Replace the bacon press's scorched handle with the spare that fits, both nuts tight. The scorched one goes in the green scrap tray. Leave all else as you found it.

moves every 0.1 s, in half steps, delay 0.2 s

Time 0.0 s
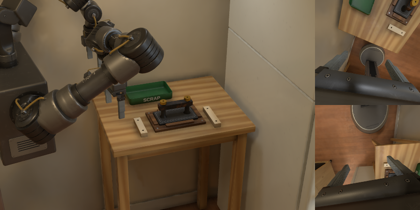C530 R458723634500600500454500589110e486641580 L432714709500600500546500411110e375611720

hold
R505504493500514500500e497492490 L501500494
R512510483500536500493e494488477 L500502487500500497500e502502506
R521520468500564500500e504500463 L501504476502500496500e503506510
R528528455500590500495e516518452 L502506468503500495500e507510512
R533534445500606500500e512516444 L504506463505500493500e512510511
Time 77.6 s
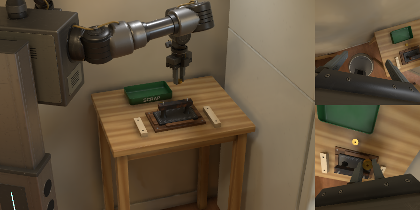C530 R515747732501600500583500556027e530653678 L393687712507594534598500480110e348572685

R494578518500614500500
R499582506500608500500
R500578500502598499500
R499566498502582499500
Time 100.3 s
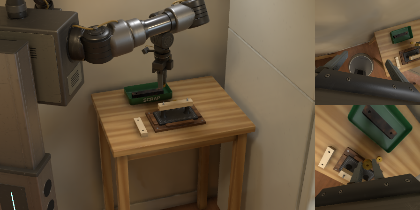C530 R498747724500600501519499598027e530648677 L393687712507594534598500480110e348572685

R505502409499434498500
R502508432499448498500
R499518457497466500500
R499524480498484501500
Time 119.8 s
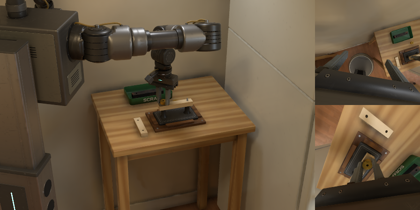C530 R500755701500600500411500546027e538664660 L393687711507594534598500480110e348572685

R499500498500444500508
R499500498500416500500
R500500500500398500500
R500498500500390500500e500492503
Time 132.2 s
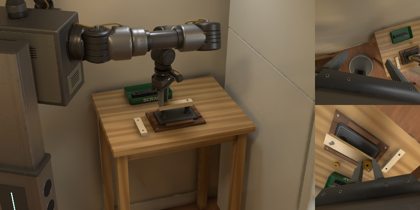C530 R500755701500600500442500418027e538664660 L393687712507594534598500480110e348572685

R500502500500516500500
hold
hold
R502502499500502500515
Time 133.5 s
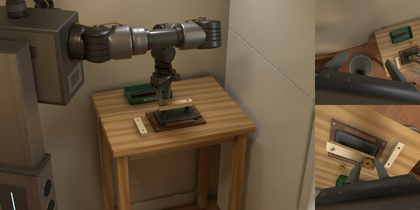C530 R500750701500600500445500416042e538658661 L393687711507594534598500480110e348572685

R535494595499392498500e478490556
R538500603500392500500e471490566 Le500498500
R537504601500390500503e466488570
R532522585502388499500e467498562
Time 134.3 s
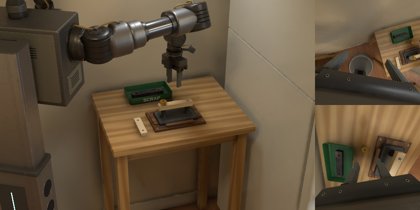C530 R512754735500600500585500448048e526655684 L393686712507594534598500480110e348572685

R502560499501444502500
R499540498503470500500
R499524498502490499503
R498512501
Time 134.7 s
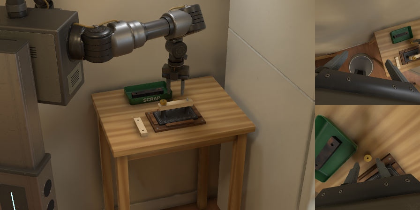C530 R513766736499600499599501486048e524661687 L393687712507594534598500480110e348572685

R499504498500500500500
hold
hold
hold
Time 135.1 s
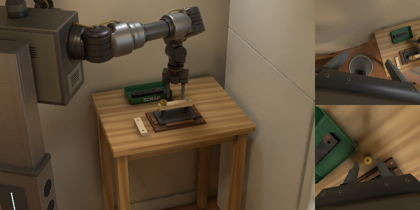C530 R512768736500600500599500488051e524662687 L393687712507594534598500480110e348572685

R500500500
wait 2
R500512500500500500495
R500526500500500500490
R500532500
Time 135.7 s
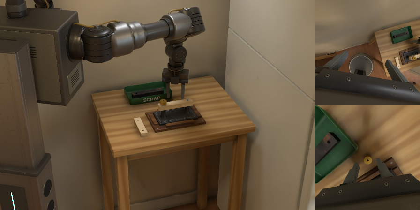C530 R513768736500600500599500488051e524663688 L393687712507594534598500480110e348572685

R500530500
R502524499
R500514500500500500479
hold
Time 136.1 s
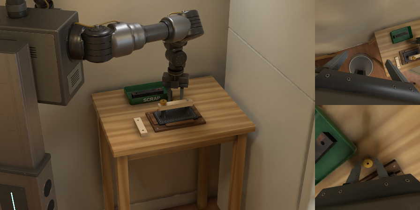C530 R513775736500600500599500488041e522667689 L393687712507594534598500480110e348572685

hold
hold
R500498500
R500480500500492500504
R500456500500478500500
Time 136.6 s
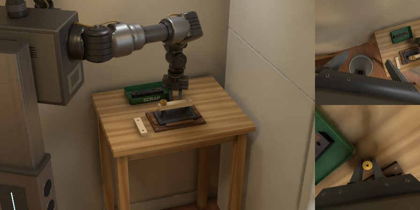C530 R513776736500600500599500488027e522668689 L393687712507594534598500480110e348572685

R500426500500450500500
R500406497500422500500e516438482
R502396493500402500500e519432472
R508402481500394500500e523444464 Le500500500
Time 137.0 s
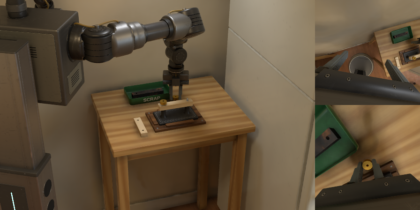C530 R513762736500600500598500521027e525658686 L393687712507594534598500480110e348572685

R518424458500388500500e529458449
R527448435500388500500e538466429
R536478413497394500500e544492414
R539490408497402500500
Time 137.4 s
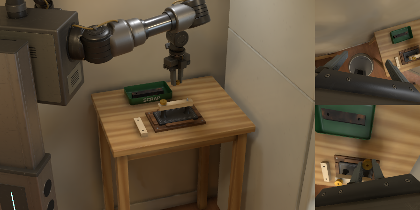C530 R516746728500600501555499583027e531648676 L393687712507594534598500480110e349572685

R534500417498416501500
R526506433500432500500
R516516459500456500500
R508524478499478498500
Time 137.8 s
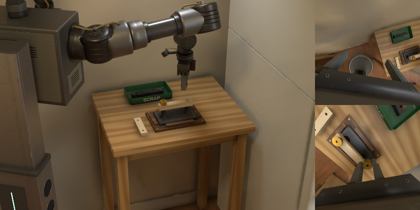C530 R523746711500600500498500600027e538649659 L394687711507594534598500480110e348572685

R503524495
R500518500
hold
R500502500
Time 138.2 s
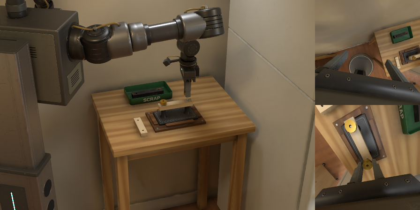C530 R524750709500600500488500599027e539652657 L393687712507594534598500480110e348572685

hold
hold
hold
R498502501
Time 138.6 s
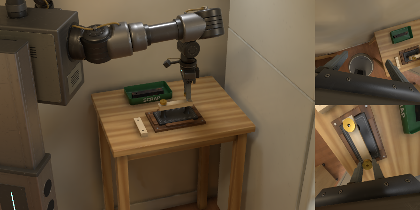C530 R524751709500600500488500599027e538652657 L393687711507594534598500480110e348572685

R498504501
R500508500
R500508500e503514495
R499508498
R499508498
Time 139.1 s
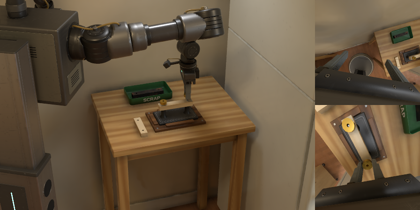C530 R524752709500600500488500599027e539653658 L393687711507594534598500480110e348572685

R500508500
R500508500
R498506501
R498504501
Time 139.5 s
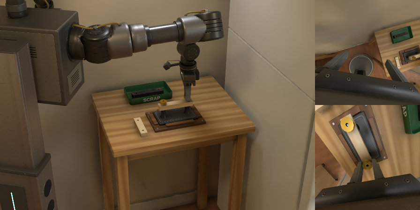C530 R524754709500600500488500599027e539655658 L393687711507594534598500480110e348572685

hold
hold
hold
R498502501501514502500
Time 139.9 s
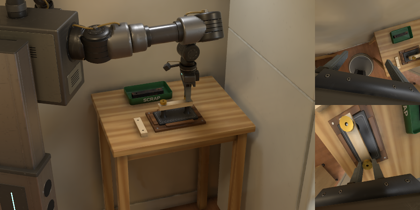C530 R524754709501600500488500599027e538655658 L393687711507594534598500480110e348572685

R498502501501540502500
R498502501500568500500
R498502501500588500500
R498502501500598500500
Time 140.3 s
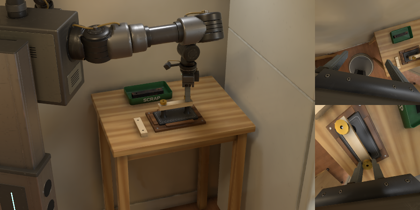C530 R524754709500600500521500598027e539655658 L393687711507594534598500480110e348572685

R498502501500604500500
R498502501501606502500
R498502501501606502500
R498502501500604500500
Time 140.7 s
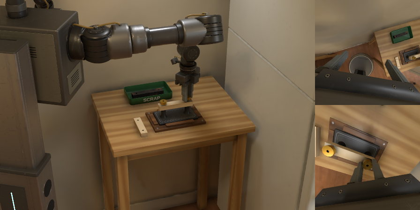C530 R524754709500600500575500566027e539658657 L393687711507594534598500480110e348572685

R498500501500606500500
R498502501500604500500
R498502501500602500500
R498502501500602500500
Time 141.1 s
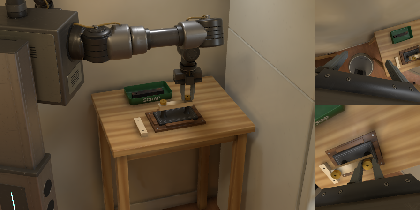C530 R524754709500600500600500490027e539660656 L393687711507594534598500480110e348572685

R498502501500604500500
R498502501500604500500
R498502501500604500500
R498502501500606500500
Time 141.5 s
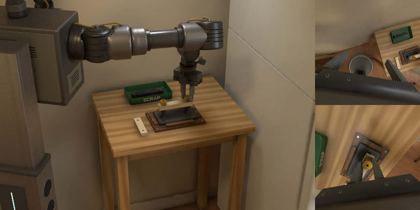C530 R524754709500600500574500433027e539662655 L393687711507594534598500480110e348572685

R498500501500604500500
R498502501500604500500
R498502501500602500500
R498502501500604500500
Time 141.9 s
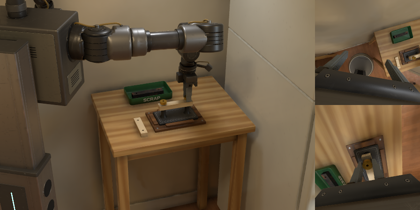C530 R524754709500600500500500400027e539663655 L393687711507594534598500480110e348572685

R498502501500602500500
R500502500500602500500
R500502500500604500500
R500502500500604500500
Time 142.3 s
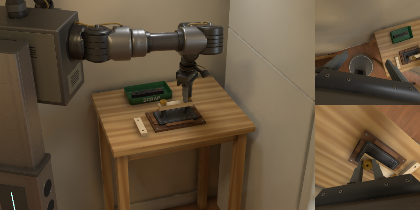C530 R524754709500600500433500425027e539665654 L393687711507594534598500480110e348572685

R498502501500602500500
R498502501500604500500
R498502501500604500500
R498502501500602500500
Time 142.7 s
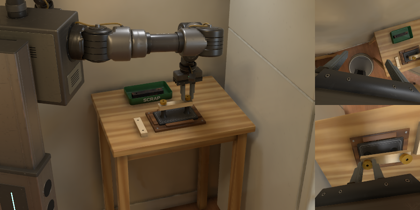C530 R524755709500600500401500490027e539667654 L393687711507594534598500480110e348572685

R498502501500602500500
R498502501500602500500
R498502501500590500500
R498504501500576500500
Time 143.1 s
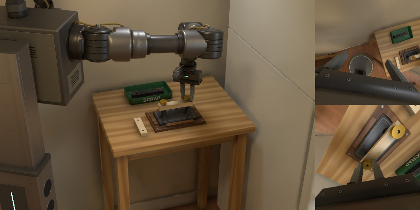C530 R524755709500600500418500557027e539668654 L393687711507594534598500480110e348572685

R498504501500546500500
R498504501500518500500
R498504501500504500500
hold
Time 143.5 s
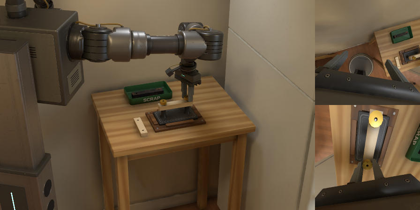C530 R524755709500600500437500578027e539669654 L393687711507594534598500480110e348572685

hold
R500500500
hold
R500500500500500500500
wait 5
R498502501500472500510e501484502
R498502501500442500508e501478504
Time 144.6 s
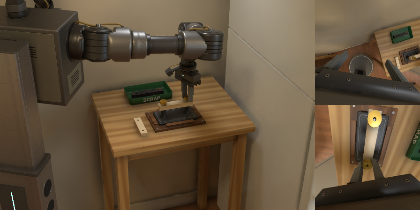C530 R524755709500600500438500578027e539669653 L393687711507594534598500480110e348572685

R498502501500414500500
R498502501500398500500e500490503
R500500500500390500500
R500500500500388500500
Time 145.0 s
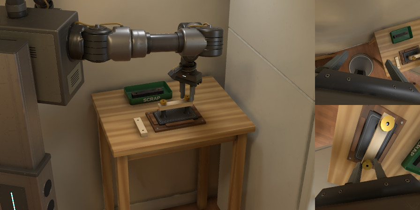C530 R524755709500600500410500543035e539666654 L393687711507594534598500480110e349572685

R499500498500388500500
R499498498500388500500e501488502
R500498500500388500500
R500498500500388500500
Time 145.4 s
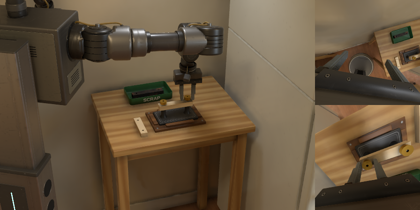C530 R524755709500600500410500457035e539664654 L393687711507594534598500480110e348572685

R500498500500388500500
R500500500500386500500
R500500500500386500500
R500500500500388500500e499490506
